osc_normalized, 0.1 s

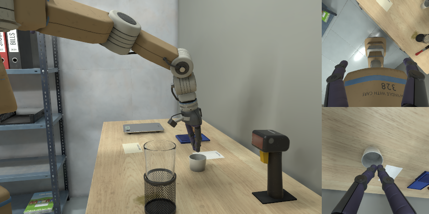R 559 -431 85, 27 -6 -96, 47 88 8, 0, tips 0 -4 153, 0 12 156. L 284 -10 491, 0 0 -100, 0 -100 0, 126, tips 0 75 146, 0 -74 147. Camera -177 -787 375, 81 56 -18, 57 -82 -1

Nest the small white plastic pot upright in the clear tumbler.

[0.000, 0.000, 0.000, 0.000, 0.000, 0.000, 0.98, 0.000, -0.009, 0.001, 0.000, 0.000, 0.000, 0.000, 0.000, 0.000, 0.000, 0.000, 0.000, -1.00, 0.000, 0.000, 0.000, 0.000, 0.000, 0.000]
